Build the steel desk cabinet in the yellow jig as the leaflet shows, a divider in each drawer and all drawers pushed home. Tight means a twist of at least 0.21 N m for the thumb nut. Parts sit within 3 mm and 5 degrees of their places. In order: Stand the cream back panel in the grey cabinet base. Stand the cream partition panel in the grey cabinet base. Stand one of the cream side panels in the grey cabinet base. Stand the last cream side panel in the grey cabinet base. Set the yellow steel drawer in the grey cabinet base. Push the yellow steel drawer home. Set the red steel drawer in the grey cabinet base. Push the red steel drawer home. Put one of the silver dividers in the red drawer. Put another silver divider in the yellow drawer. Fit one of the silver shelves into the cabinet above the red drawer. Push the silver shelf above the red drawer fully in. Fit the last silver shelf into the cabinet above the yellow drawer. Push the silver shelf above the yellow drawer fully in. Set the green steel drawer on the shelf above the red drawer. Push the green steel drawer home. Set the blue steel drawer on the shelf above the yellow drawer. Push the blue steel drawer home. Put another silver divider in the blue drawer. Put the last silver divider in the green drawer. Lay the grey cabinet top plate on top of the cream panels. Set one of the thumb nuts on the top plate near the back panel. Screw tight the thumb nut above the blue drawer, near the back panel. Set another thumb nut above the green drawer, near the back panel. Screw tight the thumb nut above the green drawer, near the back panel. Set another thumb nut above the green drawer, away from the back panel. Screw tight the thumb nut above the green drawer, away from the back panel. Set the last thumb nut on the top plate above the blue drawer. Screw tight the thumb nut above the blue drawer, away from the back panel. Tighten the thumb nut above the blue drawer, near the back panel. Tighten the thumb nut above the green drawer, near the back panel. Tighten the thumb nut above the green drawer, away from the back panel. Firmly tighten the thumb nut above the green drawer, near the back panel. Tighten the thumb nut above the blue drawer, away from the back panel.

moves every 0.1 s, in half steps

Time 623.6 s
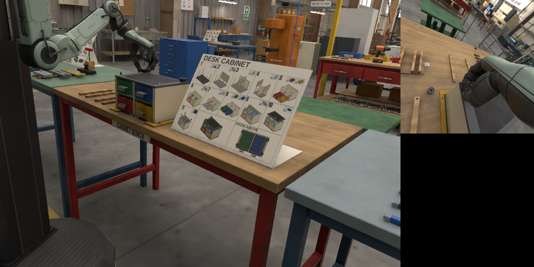C520 R438551585505600501598495520017t516539647i531574649m508576648r487551567e365533509

R504498499t507518494i498492497m499492497
Rt499500500i500499500m500500501
Rt499500500i500501500m500501500
Rt500500499
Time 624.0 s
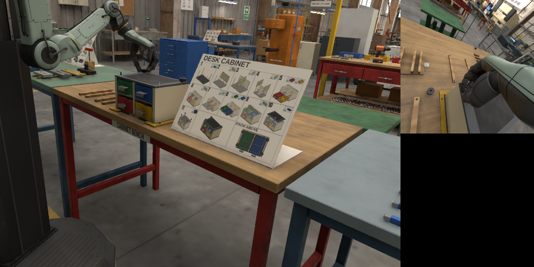C520 R438551585505600501598495519021t515536647i531575649m508577649r487551567e365533509

Ri500501500m500501500
Rt501501500i500501500m500502500
R502498500t501497500i500505500m500505500r500500501
Rt503490501i500512501m500509501r500498506
R500496500t504488501i500511501m500509501
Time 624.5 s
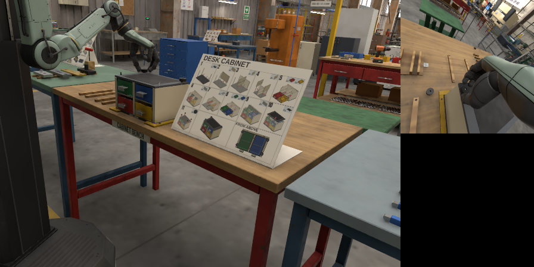C520 R439551585505600501598495518032t516531647i531581649m508582649r487550569e365533509

R500494500t503492501i500506501r500499507
R500492500t501498500m500502500r500499507
R500492500t500501500
hold
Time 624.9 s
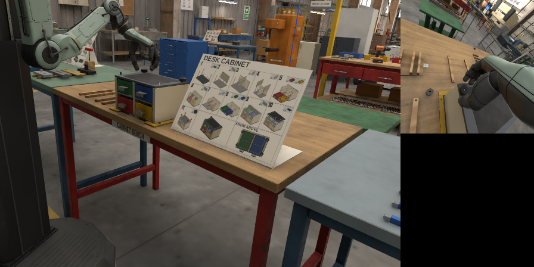C520 R439549585505600501598495518045t519524648i531587650m508588649r487548578e365533510

Rr500500501
hold
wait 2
R500502498500484500500t500503501i500496500m500497501
R500506498500466500500t501503500i499498500m500499500
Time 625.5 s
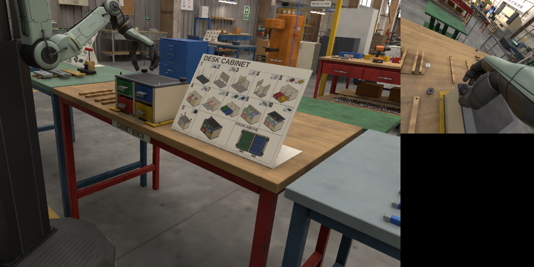C520 R439549585505600501596495527041t519526649i531585650m508586650r487548579e365533509

R500506498500460500500t501515497i499492498m500493498r500500498
R500504498500460500500t500502500i500499500m500498500r500500501
R500506500502460500500t500505499i500497499m500497499r500500499
R500506500502462500500t501513497i499493499m500493498r500501497
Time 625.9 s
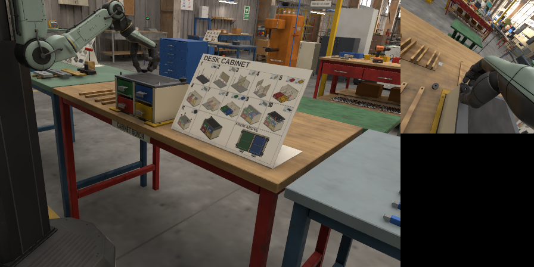C520 R438551585505600503583495555029t520534647i530581649m508582649r487548578e362533505

R502504500500478500500t503526492i498486497m500487496r500500496
R502500500500494500500t503533487i498484495m499485494r500500497
Rt503532487i499486495m499489496r500500497
Rt503533486i498483494m500487495r500500497
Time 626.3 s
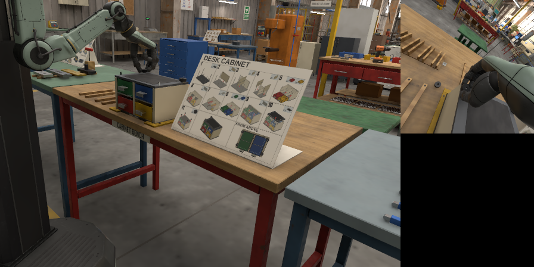C520 R438551585504600503579495561018t521538647i530576648m507575647r487549574e362533505

Ri498483495m500487496r500501497
Rt502533486r500501497
Rr500501497
hold
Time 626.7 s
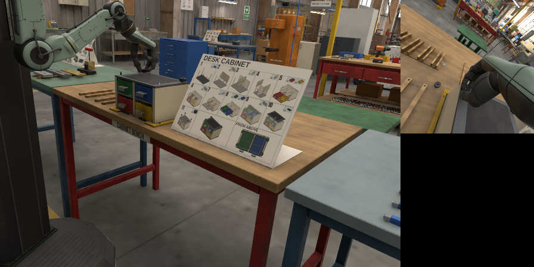C520 R438551585504600503579495561018t521538647i531575649m507575648r487550570e362533505

R504500501500504500500r500501498
R504500501500526500500
R502500502500548500500
R502500502500550500500r500501499
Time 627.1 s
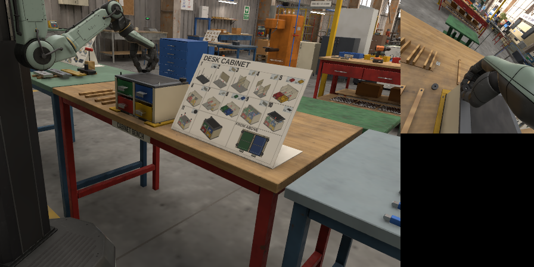C520 R438551585504600502591495541017t517538647i531574649m508575648r487551568e362533505

R504500501500544500500
R504500499500536500500
R504500499500526498500t510534486m500486494
R506500497500516498500
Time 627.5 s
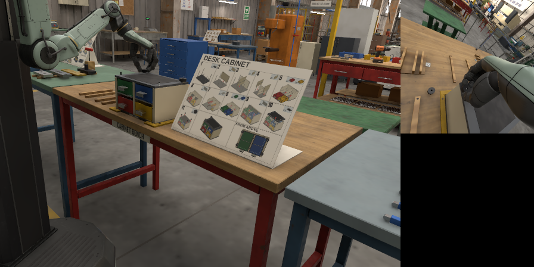C520 R438551585505600501598495521017t514539646i531573648m508576648r487552568e365533508

hold
R504500497t513534486m498485493
hold
hold
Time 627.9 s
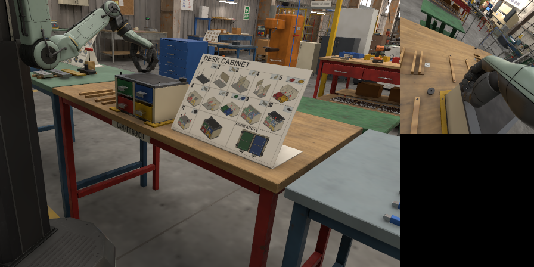C520 R438551585505600501598495519017t514539646i531573649m507576648r487552568e365533509

Rt511526491i498490496m500488495
R506498497t504509498i499496499m500496499
Rt499500500i500501500m500501500
Rt500500499
